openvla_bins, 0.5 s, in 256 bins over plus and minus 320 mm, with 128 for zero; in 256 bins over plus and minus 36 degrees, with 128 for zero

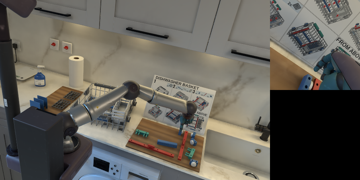R 294 230 1443, -13 87 47, 34 -40 85, 31, tips 15 15 124, 15 79 125, 6 43 74, -10 40 66, -22 39 60. Base. Camera 900, 13 -87 -47

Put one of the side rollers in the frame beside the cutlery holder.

127 134 131 128 126 127 84 128 128 128 128 128 128 128 128 128 128 128 128 128 128 128 128 128 128
